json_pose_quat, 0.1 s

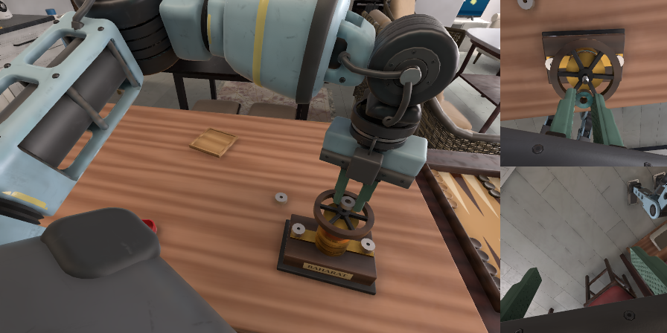R 14 -527 1052, 0 0 -100, 0 100 0, 110. L 475 90 1001, 1 0 -100, 16 -99 0, 20. Base. Head 40 42. Camera 188 53 1288, 57 47 -67, 64 -77 0
{"right": {"position": [0.014, -0.527, 1.052], "rotation": [0.000, 0.000, -1.000, 0.001], "gripper": 0.110}, "left": {"position": [0.475, 0.090, 1.001], "rotation": [0.002, 0.997, 0.080, 0.003], "gripper": 0.020}, "base": [0.000, 0.000, 0.000], "head": [0.692, 0.734]}

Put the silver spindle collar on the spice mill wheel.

{"left": {"position": [0.480, 0.090, 0.998], "gripper": 0.000}, "head": [0.690, 0.734]}
